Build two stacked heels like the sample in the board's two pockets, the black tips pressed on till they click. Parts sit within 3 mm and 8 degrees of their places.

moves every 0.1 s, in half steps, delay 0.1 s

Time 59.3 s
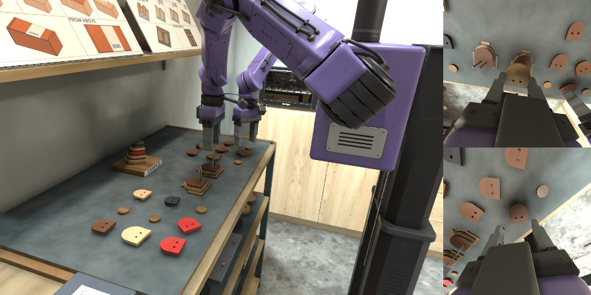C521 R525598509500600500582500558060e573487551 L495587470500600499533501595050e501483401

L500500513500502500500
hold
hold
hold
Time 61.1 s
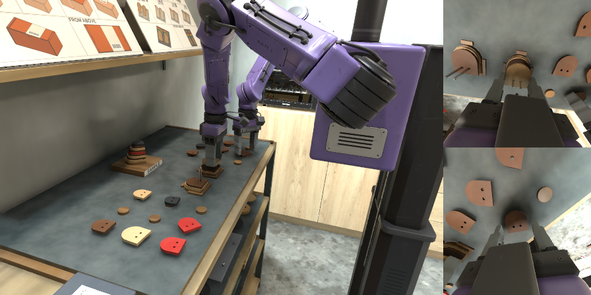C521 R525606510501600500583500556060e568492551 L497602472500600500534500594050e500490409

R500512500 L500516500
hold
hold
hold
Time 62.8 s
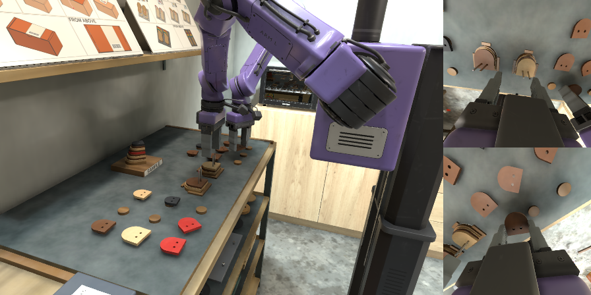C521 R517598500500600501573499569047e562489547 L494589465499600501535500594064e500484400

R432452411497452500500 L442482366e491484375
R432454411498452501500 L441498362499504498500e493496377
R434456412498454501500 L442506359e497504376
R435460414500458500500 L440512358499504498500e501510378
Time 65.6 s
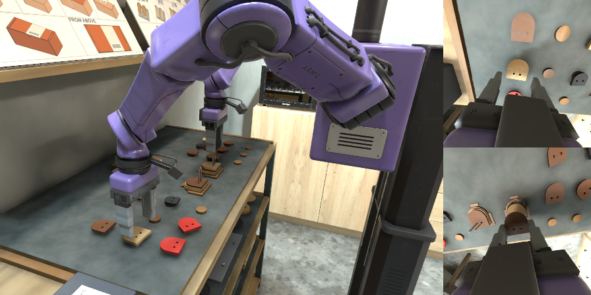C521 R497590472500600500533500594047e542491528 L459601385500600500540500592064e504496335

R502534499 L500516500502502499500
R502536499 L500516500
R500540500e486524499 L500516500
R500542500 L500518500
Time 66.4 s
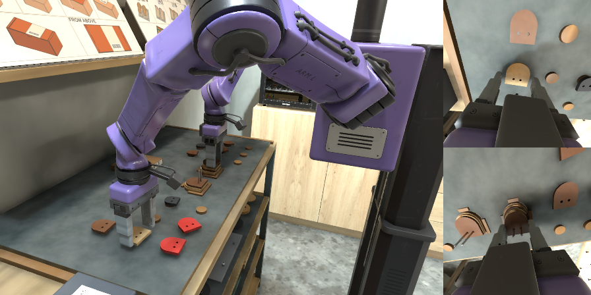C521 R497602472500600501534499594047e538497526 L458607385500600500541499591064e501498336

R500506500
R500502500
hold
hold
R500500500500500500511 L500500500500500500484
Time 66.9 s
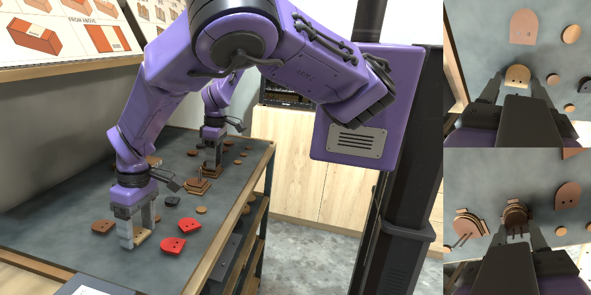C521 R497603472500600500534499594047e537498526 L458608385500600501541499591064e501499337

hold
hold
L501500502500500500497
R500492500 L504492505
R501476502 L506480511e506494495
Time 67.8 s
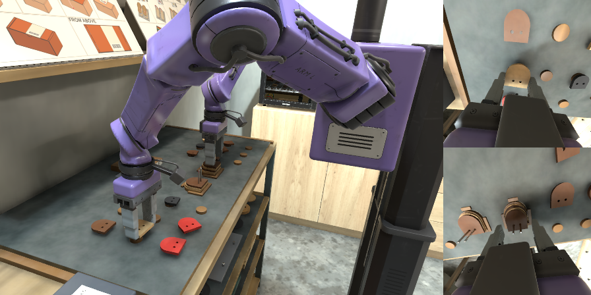C521 R497597472500600501533499594061e539495527 L460604389500600501541499591050e501497338

R505468591 L552452620500496500500e484452572
R508502607500498500500 L554454623500494500500e485454582
R506530606 L556456625e487456588
R507546597 L556458625500496500500e489460591
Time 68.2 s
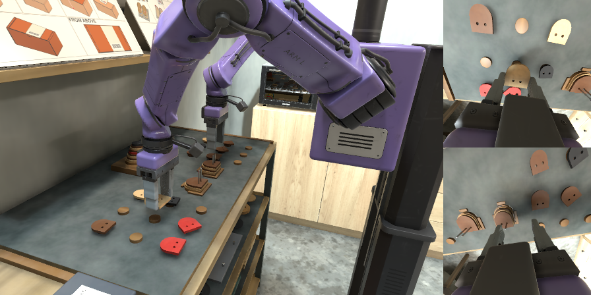C521 R498590484500600500533500594061e548493537 L468597407500600500539500592050e499489348

R506548577 L558458625502496499500e492464594
R504546556 L557460627502494499500e496468596
R502536534 L556462622e499472594
R501522517500500500500 L551470613e501480590
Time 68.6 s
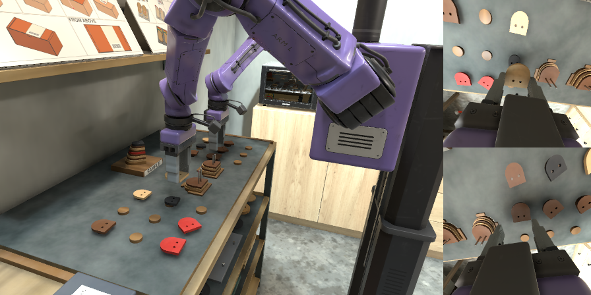C521 R499597498500600500533500595061e552497544 L477590426500600500536500593050e498483364

L544480595500498500500e502488578
L534494573
L522502549
L512506527502498499500
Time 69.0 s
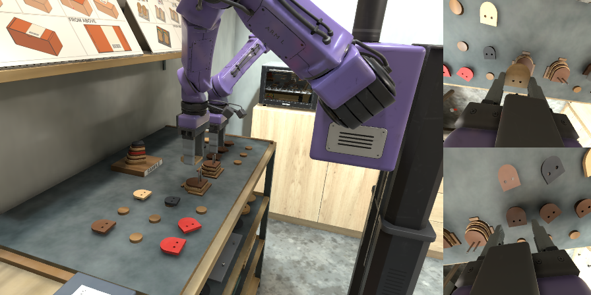C521 R499600500500600500533500595061e553499545 L484586442500600500535500594050e498480377

hold
hold
hold
hold
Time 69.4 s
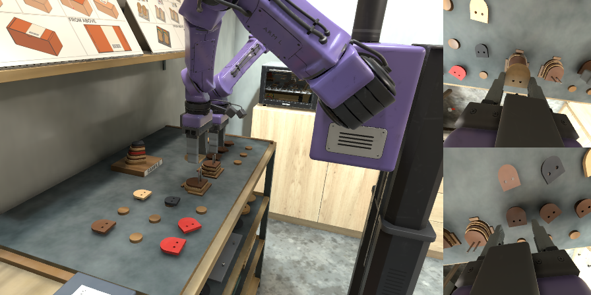C521 R499600500500600500533500595061e553499545 L486587446500600500534500594050e498481380

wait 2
R500504500 L506510498
R500510500 L512520496500498503500
R500514500 L513530494
R498514501 L512534496
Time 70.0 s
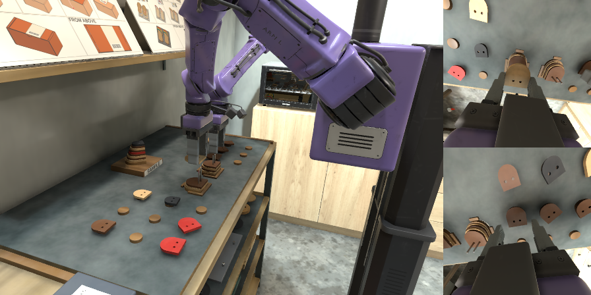C521 R499600500500600500533500595061e553499545 L486588446500600500534500594050e498481381

R498516501 L506534498
R498516501 L502534499
R499518498 L499538498
R499516498 L500544500e484524515
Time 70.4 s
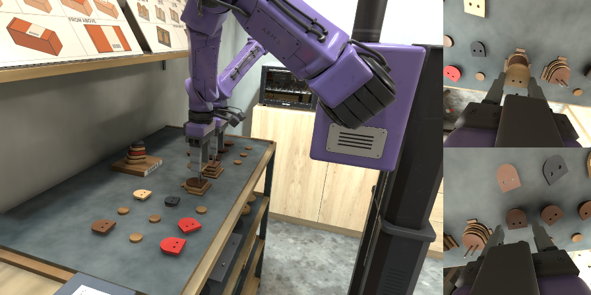C521 R499603500500600500533500595061e551500545 L488594445499600500533500594050e497482383

R500516500 L500550500
R500516500 L502550499
R500518500 L502540499
R500516500 L500528500
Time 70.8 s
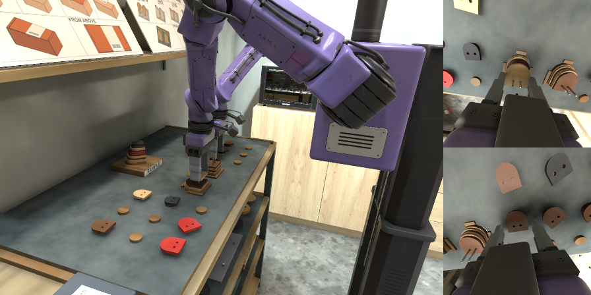C521 R499606500500600500533500595061e550501544 L488601445499600500533500594050e495486386

R500512500
hold
L500502500
hold
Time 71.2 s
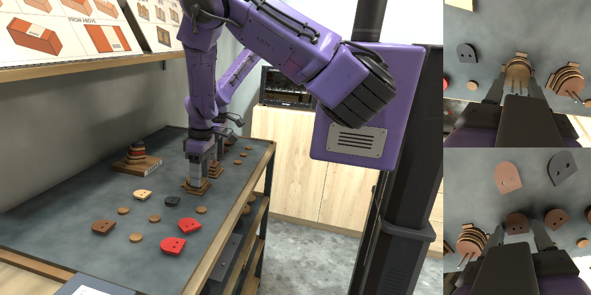C521 R499608500500600500533500595061e549503544 L488604445499600500533500594050e494488388

R500500500500500500484 L500500500500500500511
hold
hold
R500500500500500500497
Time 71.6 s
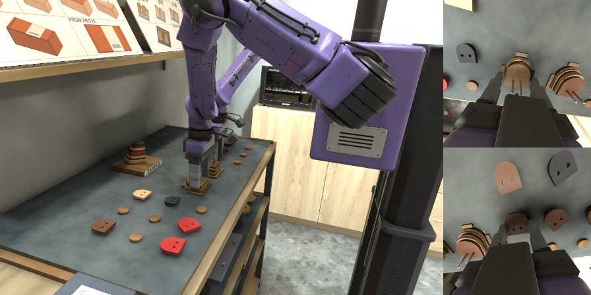C521 R499608500500600500533500595047e549503544 L488604445499600500533500594061e494488388

R502498499 L500498500
R502484499 L502484499
R500466497 L500464497500504500500
R497440484e514472499 L500436487500510500500
R493422467e510464490 L500414472500518500500
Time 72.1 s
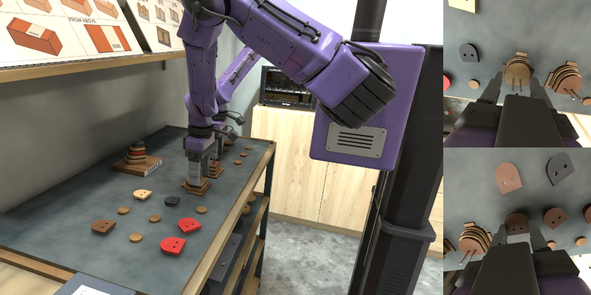C521 R499605500500600500533500595047e550501544 L487602445499600500534500594061e495486387

R486418439e493462472 L499408444500528500500
R480424413e474460452 L499416416500534500500e525472376
R477442392e457468435 L495440390499540498500e527488359
R474458379e450476422 L494464373499542498497e531506351
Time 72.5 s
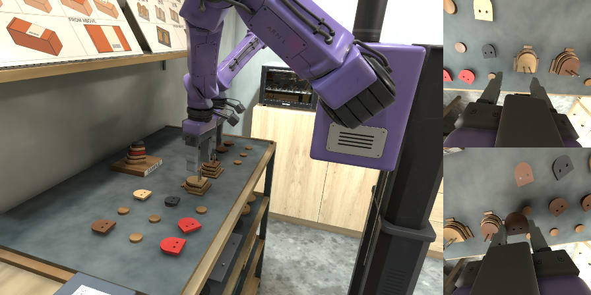C521 R496593491500600500533500595047e550496541 L487588436499600501547500588061e498480374

R472472373e443488415 L495486364499546498500e534522351
R472482371e444496409 L497504363499546498500e539536352
R472486371498502501500e446502405 L498522365497546500500e543550359
R473490372e450506404 L497538370497542500500e544562371
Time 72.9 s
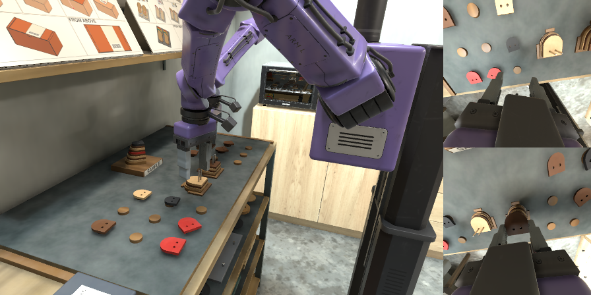C521 R492588471500600501533499594047e541493528 L486585415499600501567500574058e503482350

R474490379e457510409 L498556390497538500500
R477494392e464512415 L500568415499532498500
R480496413e473514432 L500568443499524498500
R485500437 L502558467498516501500
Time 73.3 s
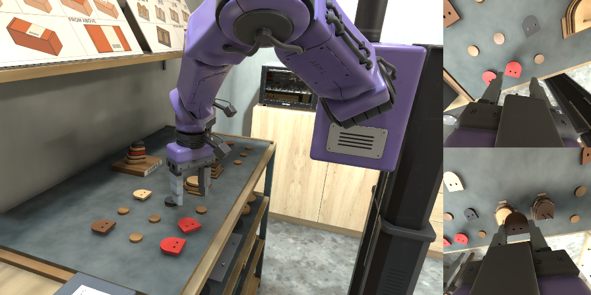C521 R487587452500600501534499594047e534494513 L485593399500600501580499559058e508492332

R491500461 L500538484
L502522493498504501500
L502508499
hold
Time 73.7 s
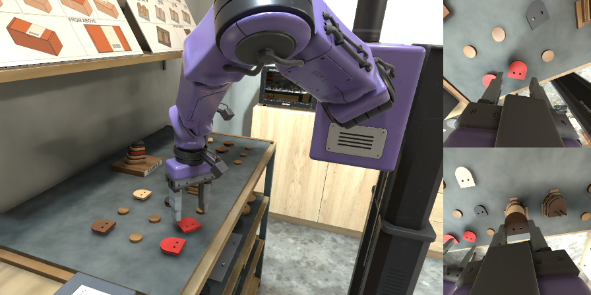C521 R486587446500600500534500594047e531495507 L485600396500600501583500555058e508497330

hold
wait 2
R506510498 L500504500
R511520494502498499500 L500510500
R511530494 L500514500
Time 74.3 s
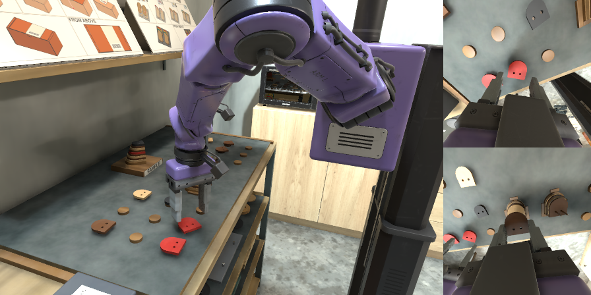C521 R486587445500600500534500594047e531495506 L485600396500600500583500555058e507497330

R507534496 L500516500
R503534497 L500516500
R502532499 L501516502
R502536499 L500516500
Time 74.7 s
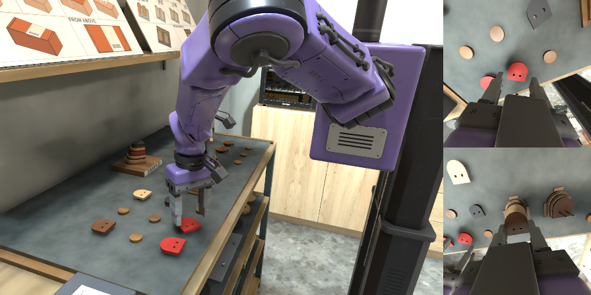C521 R487593445500600501533499594047e530497505 L485603396500600500583500555058e506497331

R501540502e492524499 L498518501
R500542500e490528500 L500518500
R500542500 L500518500
R500534500 L500518500
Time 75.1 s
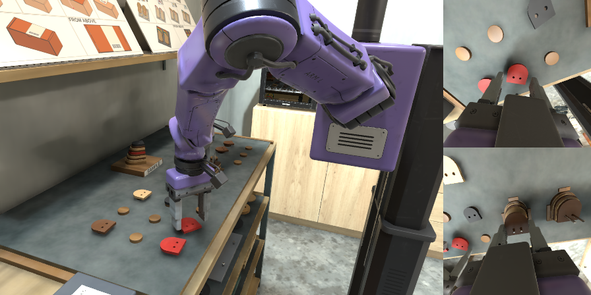C521 R487599445501600501533499595047e529501504 L485605396500600500583500555058e505498332

R502524499 L501516502
R500512500 L501512502
hold
hold
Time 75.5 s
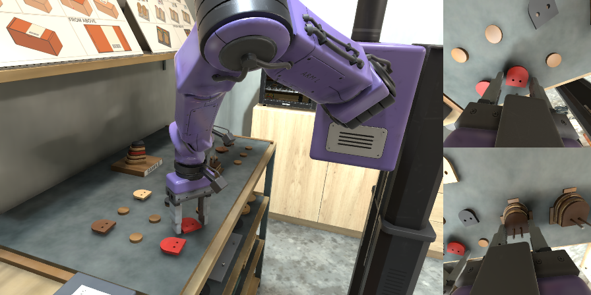C521 R487603445500600501533499594047e528503503 L485608396500600500583500555058e503499333

hold
R500500500500500500511 L500500500499500498484
hold
hold
hold
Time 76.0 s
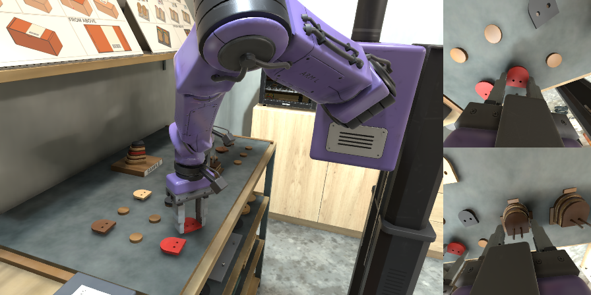C521 R487603445500600501533499594058e528503503 L485608396500600500583500555044e503499334

R501498502 L500498500
R501484502 L501484504500500500497e508498491
R503464503500498500500 L502468512500498500500
R504438515500492500500 L504452540500492500500
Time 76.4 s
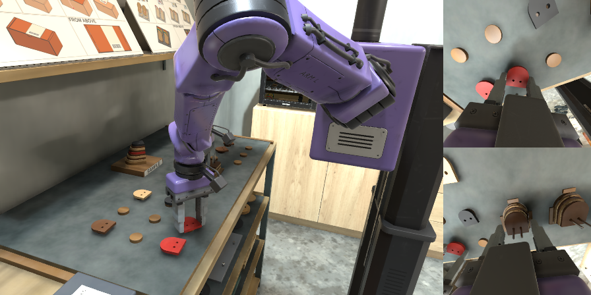C521 R487602445500600501533499595058e528503503 L485607396500600500583500555044e503499334

R508420532500486500500 L509444571500484500500
R515422563500480500500e534454570 L512446604500478500500e466448587
R521436592499474498500e543464594 L514452625500472500500e460450610
R527462615499470498500e547480609 L517458638500468500500e462456624
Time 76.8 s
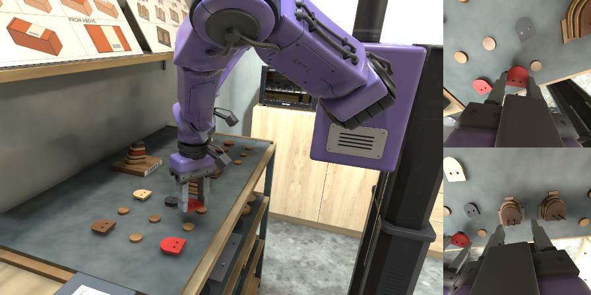C521 R489590450500600501525499597058e531497509 L486599407500600499578500562044e501493340

R529484624499468498497e553492612 L518464643502464499500e468462632
R531502630500466500500e554504611 L520466644503462500500e477466633
R532514631500466500500e557514608 L520468644503462500500e487472632
R532520631502464499500e563522603 L520468644503462500500e495478630
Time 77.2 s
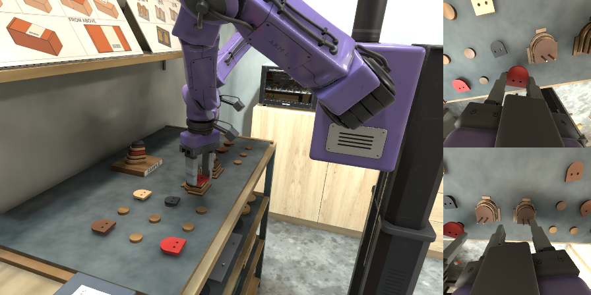C521 R493587470500600500508500600055e539494526 L489593428500600499565501576044e496486361

R532524631502464499500e567526598 L520470644502462499500e503486627
R532524631502464499500e573530593 L520470644502462499500e509492625
R533524628500464500500e578532586 L518472643503464500500e514498618
R533524628500466500500e581534581 L516476634503470500500e517506610
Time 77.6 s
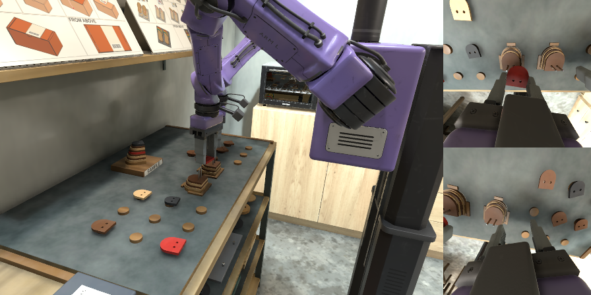C521 R498591490500600500488500599055e550498542 L492588451500600499548501588044e496483381

R531526627500468500500e582536572 L515484619503476500500e517512597
R529528618502474499500e578536560 L512494596503482500500e513516580
R525530603502478499500e568536548 L509504571500486500500e510518559
R520532579502484499500 L504508540e505514537
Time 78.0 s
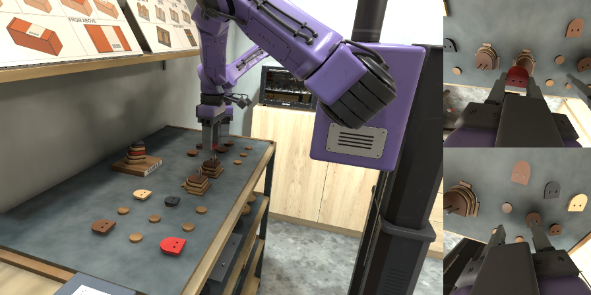C521 R503595510500600500472500596055e563504554 L495586469500600500536500593044e499485398

R513530557503488500500
R508522532 L499502506
hold
hold
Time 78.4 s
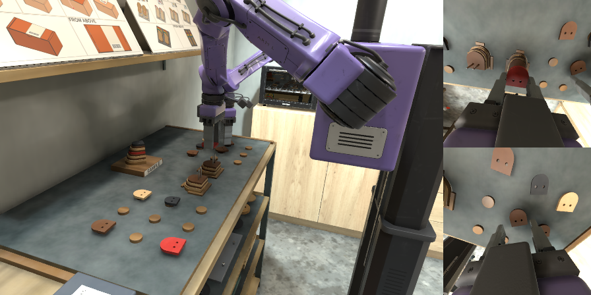C521 R505600519500600500466500594055e570508559 L495587473500600499534500594044e499486402

R500500503500500500500
R500500500
hold
hold
R500506500 L507510496503500500500
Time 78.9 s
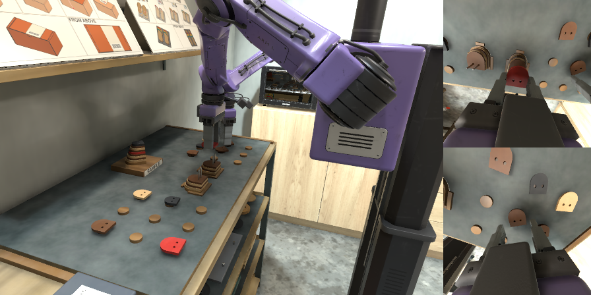C521 R506600520500600500466500594055e570508559 L495587473500600500534500594044e499486402

R498512501 L515522496
R498516501 L516532495
R498518501 L512534496
R498520501 L506534498
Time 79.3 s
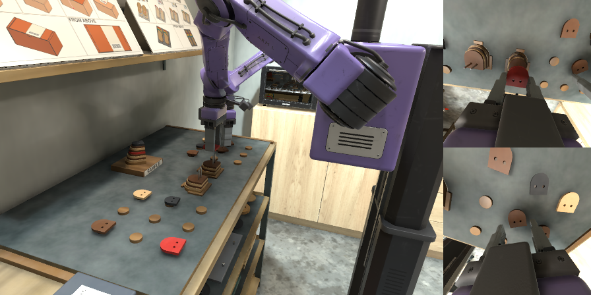C521 R505601520500600501465500594055e569509559 L497589472500600501534499594044e499487403

R498522501 L503534500
R498522501 L502540499
R500522500 L500546500
R500520500498500501500 L500544500
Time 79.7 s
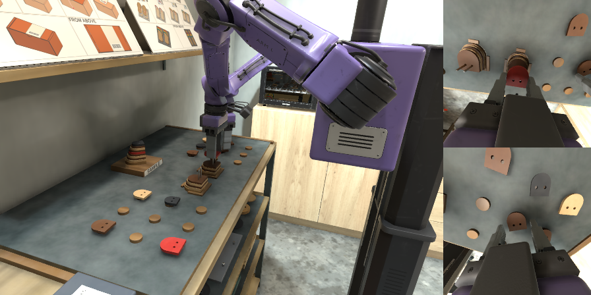C521 R505605520500600500466500594055e568510558 L497595472500600501534499594044e499489405

R500518500 L500534500
R500512500 L500520500e495514507
Le496510501
hold
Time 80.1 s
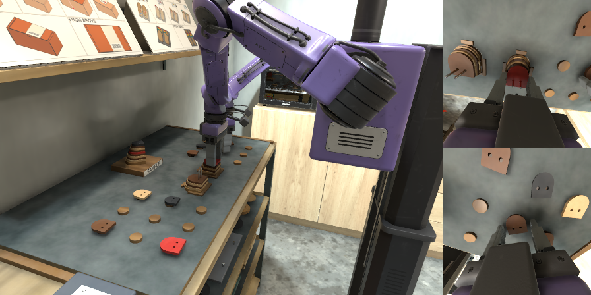C521 R505608520500600500466500594055e567511558 L497601472500600501534499594044e498492407

hold
R500500500
R500500500500500500484 L500500500500500500511
hold
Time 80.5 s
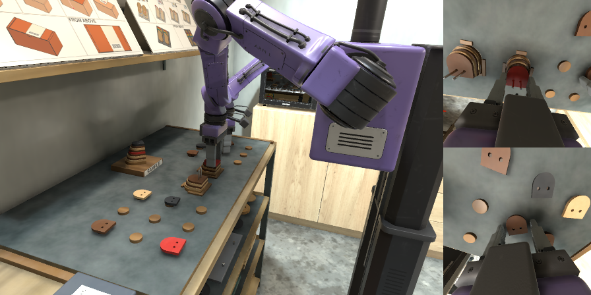C521 R505608520500600500466500594055e567511558 L497601472500600501534499594044e498492407

hold
hold
R500498497500500500497 L500498500
R499486493500502500500 L502482499
R496470480500506500500 L499462496
